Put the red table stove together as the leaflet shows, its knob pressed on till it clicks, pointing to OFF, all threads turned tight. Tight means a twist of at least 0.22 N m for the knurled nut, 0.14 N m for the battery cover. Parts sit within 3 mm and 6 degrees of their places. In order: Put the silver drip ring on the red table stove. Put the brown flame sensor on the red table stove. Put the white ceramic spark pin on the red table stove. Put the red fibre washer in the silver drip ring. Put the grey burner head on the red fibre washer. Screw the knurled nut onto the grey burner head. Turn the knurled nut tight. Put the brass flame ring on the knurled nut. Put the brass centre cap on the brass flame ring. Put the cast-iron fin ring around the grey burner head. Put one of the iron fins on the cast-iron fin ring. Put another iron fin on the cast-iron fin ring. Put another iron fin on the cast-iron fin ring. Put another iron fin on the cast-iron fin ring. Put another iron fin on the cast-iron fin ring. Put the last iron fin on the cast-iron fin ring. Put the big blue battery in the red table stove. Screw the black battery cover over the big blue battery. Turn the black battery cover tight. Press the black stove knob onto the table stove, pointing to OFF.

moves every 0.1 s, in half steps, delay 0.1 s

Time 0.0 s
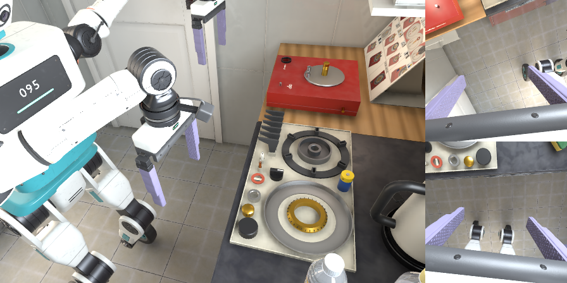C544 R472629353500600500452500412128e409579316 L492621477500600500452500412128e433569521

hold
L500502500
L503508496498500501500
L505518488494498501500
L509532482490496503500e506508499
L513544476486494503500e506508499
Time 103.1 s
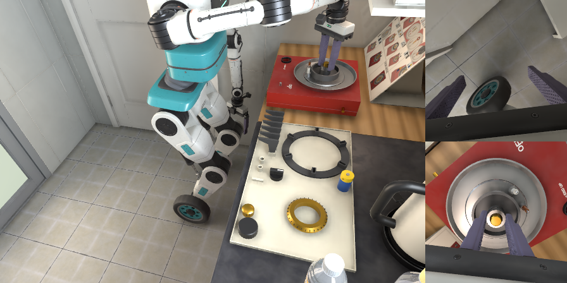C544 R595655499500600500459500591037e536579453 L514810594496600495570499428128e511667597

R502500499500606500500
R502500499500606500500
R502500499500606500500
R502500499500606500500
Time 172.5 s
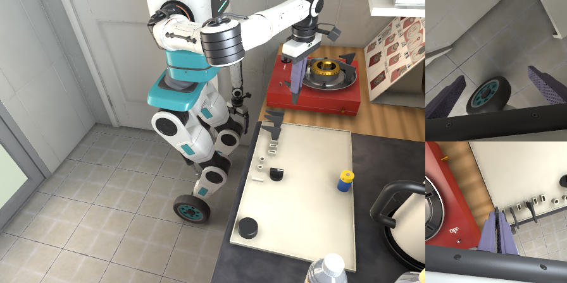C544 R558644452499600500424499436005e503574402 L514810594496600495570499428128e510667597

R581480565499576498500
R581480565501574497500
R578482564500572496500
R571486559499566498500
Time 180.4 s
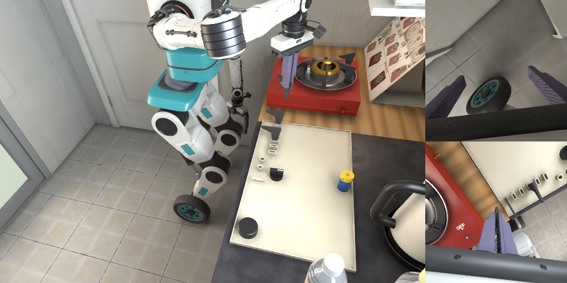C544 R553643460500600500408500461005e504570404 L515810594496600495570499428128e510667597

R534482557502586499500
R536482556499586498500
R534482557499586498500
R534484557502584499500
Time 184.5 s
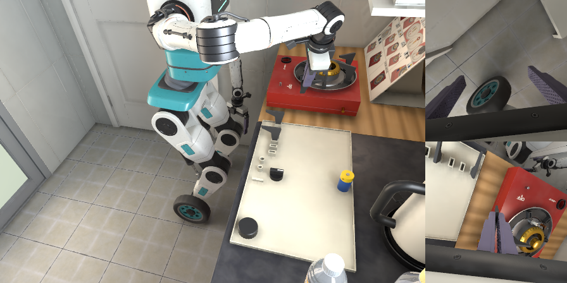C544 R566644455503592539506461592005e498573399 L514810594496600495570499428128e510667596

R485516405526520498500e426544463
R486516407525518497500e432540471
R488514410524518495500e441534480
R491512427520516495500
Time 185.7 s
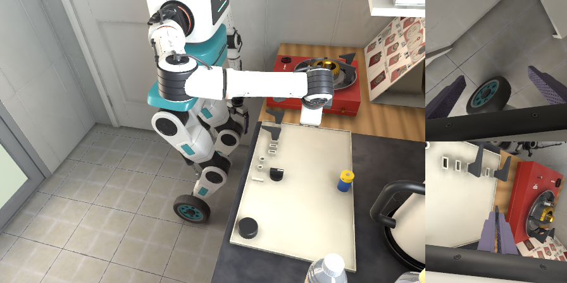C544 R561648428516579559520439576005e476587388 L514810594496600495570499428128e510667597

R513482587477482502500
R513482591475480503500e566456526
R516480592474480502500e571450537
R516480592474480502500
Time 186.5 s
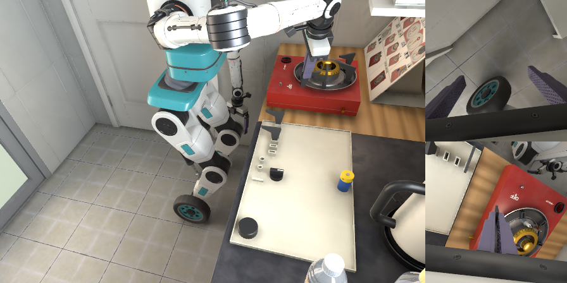C544 R569639470501597523494477597005e509567409 L514810594496600495570499428128e510667596

R518480591476482496500e564454596
R518482587477482493500
R516486579479484493500
R512500556485488496500
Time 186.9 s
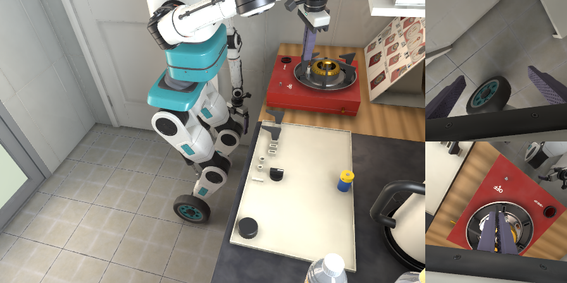C544 R572636490503600505480496598005e521558430 L514810594496600495570499428128e510667596

R509516531492492497500
R504534513
R499540503
R500528500500500500500
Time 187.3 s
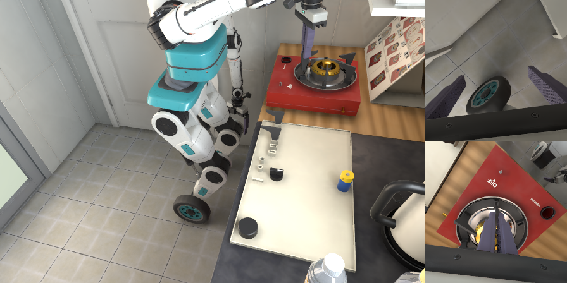C544 R573641494504600501477500597005e524559436 L514810594496600495570499428128e510667596

R500508500
hold
hold
hold
R500504500
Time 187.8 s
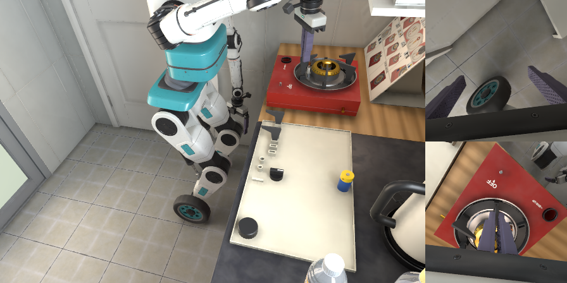C544 R573643494504600501477500597005e525561435 L514810594496600495570499428128e510667596

R500508500
R499510498
R500506500
R500504500
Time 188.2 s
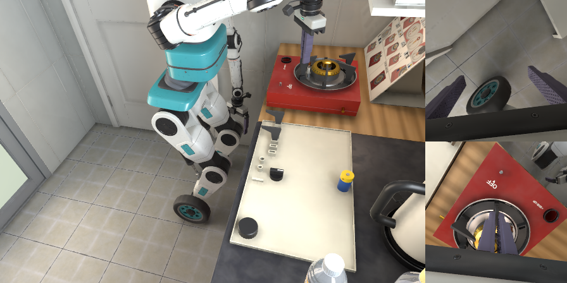C544 R573645494504600501477500597005e525561435 L514810594496600495570499428128e510667596

R500504500
R500506500
R500510500
R500512500
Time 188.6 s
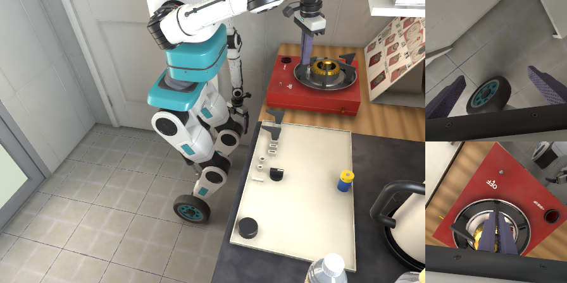C544 R573646494504600501477500597005e525562435 L514810594496600495570499428128e510667596

R500510500
R500510500
R500510500
R500508500
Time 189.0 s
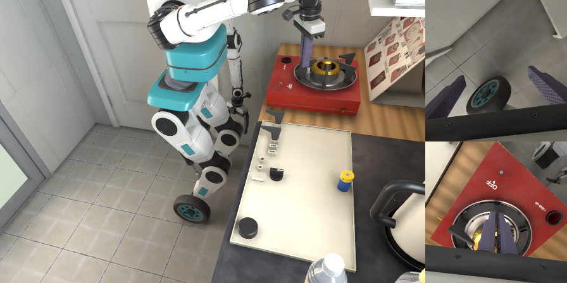C544 R573649494504600501477500597005e526563435 L514810594496600495570499428128e510667596

hold
hold
R500500500498500501510
R500500500498500501512
hold
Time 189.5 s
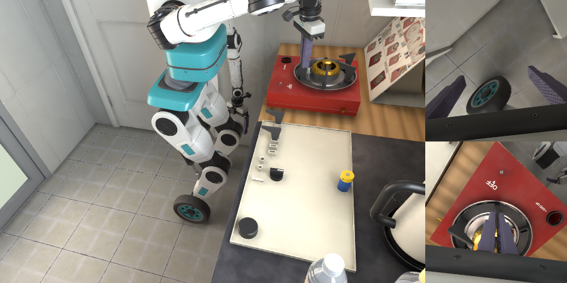C544 R573649494504600501477500597005e526563436 L514810594496600495570499428128e510667596

hold
hold
hold
hold
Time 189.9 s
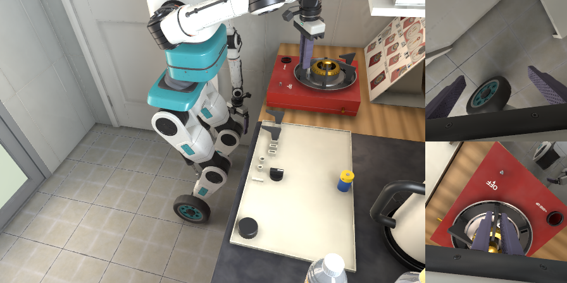C544 R573649494504600500477500597017e526563436 L514810594496600495570499428128e510667596

R500476500
R500456500
R495458494502502499500
R490474485501506497500
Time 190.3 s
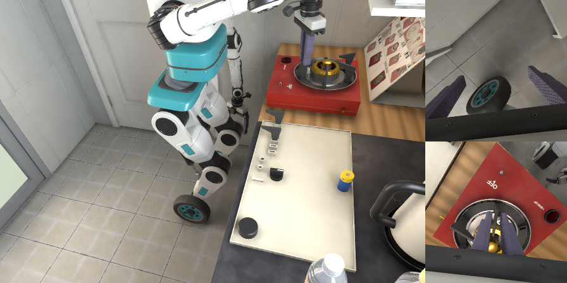C544 R573644494504600501477500597017e525561436 L514810594496600495570499428128e510667596

R477488467500512496500
R466500448500518496500
R459516438502522495500e454486442
R457530434501522493500
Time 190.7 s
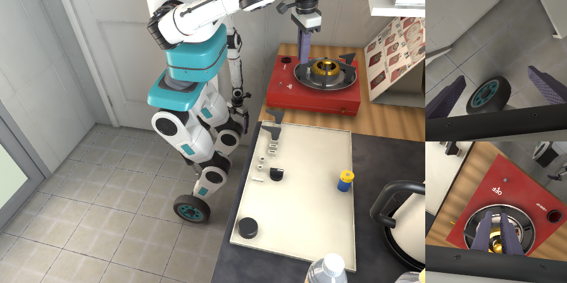C544 R569641487507600501485500599017e519558428 L514810594496600495570499428128e510667596

R455536431499524494500
R451538426499526494500
R451538426498526492500
R451538426499524494500
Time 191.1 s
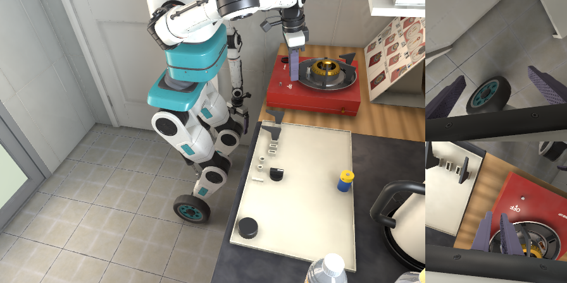C544 R557649469514599499507500600017e504558411 L514810594496600495570499428128e510667597

R452538428499524494500e442512450
R453538432499524494500e443524452
R463534447497518495500e457542457
R475528463496512497500e473544467
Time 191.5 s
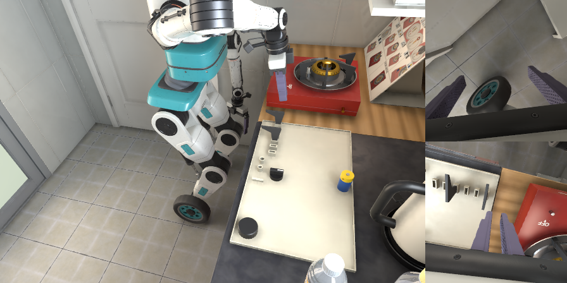C544 R548657455519598497523499597017e494561402 L514810594496600495570499428128e510667596

R489516481497506499500e488526484
hold
hold
hold
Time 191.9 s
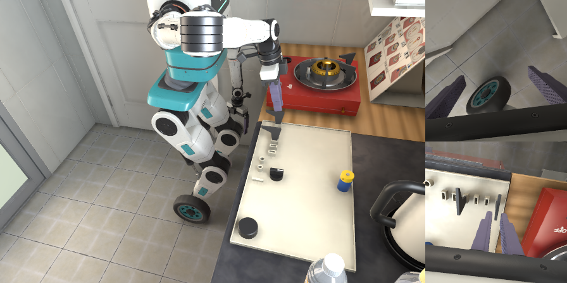C544 R544661450520598494528500596017e490567397 L514810594496600495570499428128e510667596

R502520499
R503538501e516528497
R503540501e514538493
R502532499e509530496
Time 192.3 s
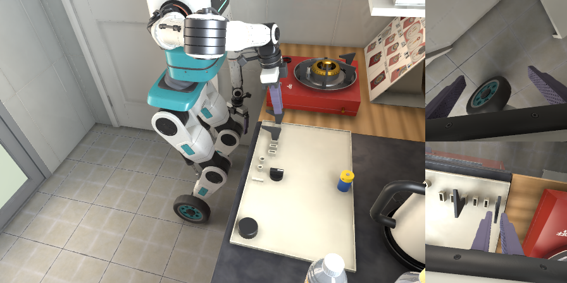C544 R545666450519598494528500596017e493572397 L514810594496600495570499428128e509668596

R500518500
R500506500
hold
R500500500500502500483
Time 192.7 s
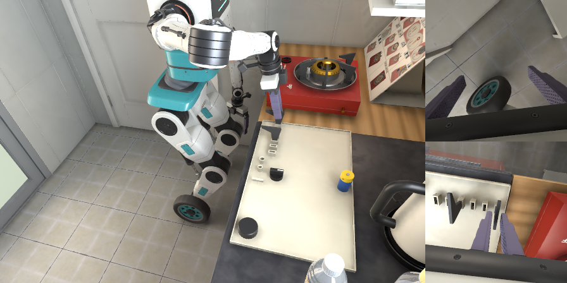C544 R545669450520598494528500596017e494574396 L514810594496600495570499428128e509668596

hold
hold
hold
hold
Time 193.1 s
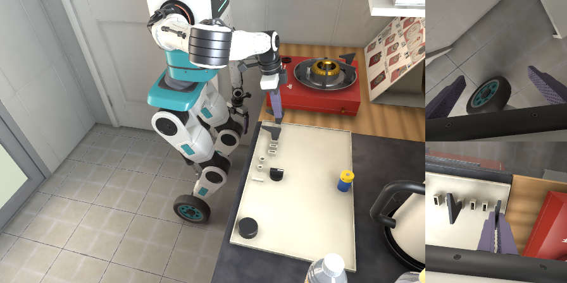C544 R545669450520598494529500596005e494574397 L514810594496600495570499428128e509668596

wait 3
R500488500
R500476500
R502460504500496500500
R508448512500492500500
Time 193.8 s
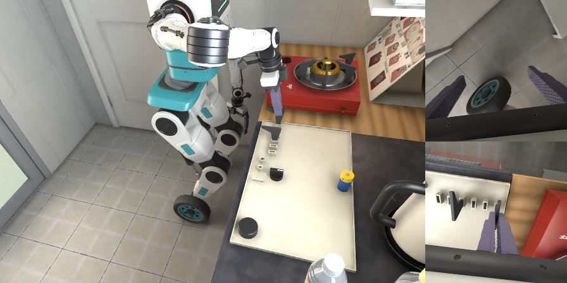C544 R545664451520598494528500596005e492572396 L514810594496600495570499428128e509668596

R526440532500480500500
R545438551500468500500
R554438565500460500500e546464540
R556440570500456500500e548468543
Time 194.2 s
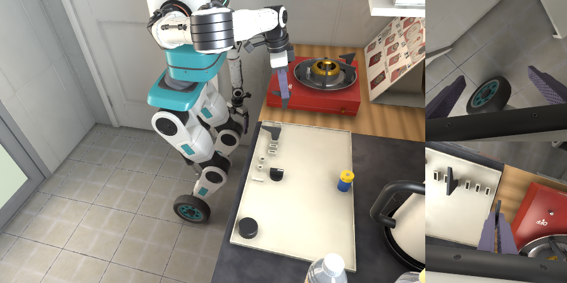C544 R553651461520598498506501600005e498565402 L515810594496600495570499428128e509668596

R558442570500454500500e548478543
R558444570502454499500e546484544
R559446571502456499500
R559446571502456499500
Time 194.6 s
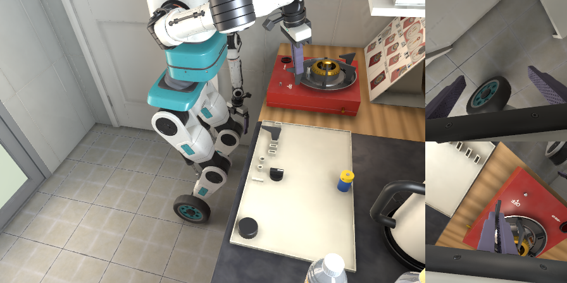C544 R566638477519598506471500596005e510561413 L514810594496600495570499428128e509668596

R560448573500454500500
R561454575499452498500
R562470577501450497500
R563486579502450499500
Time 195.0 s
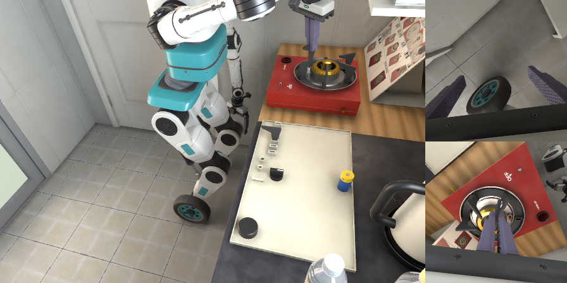C544 R580628493515598512438500579005e522562427 L514810594496600495570499428128e509668596

R565498579502448499500
R568506580501448497500
R564516578501450497500
R559526571501452497500
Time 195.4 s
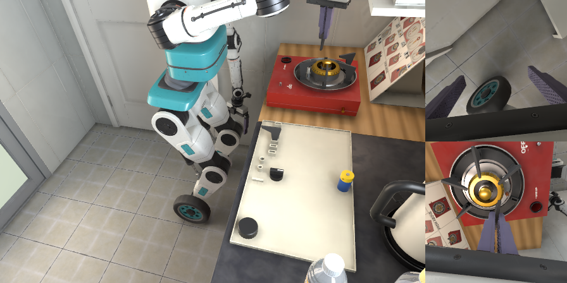C544 R592629509509598517415499553005e531567443 L514810594496600495570499428128e509668596

R548540557500462496500
R534552539500474496500
R520556519499486498500
R509552505499496498500
